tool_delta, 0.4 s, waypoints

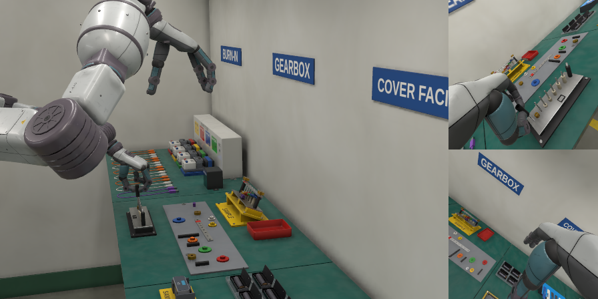R -116 152 1408, 0 100 0, 94 0 34, 119, tips 21 -14 152, 30 130 154, 6 130 155. L -331 601 1991, 9 100 -2, -99 9 14, 1, tips 24 -42 133, 28 -71 135, 9 -56 78. Base. Camera 691, -1 22 98, 100 2 0

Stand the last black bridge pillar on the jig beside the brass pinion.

R501500499500500500500 L500501511500499501499t500495498i501505498m500500500 B500500500
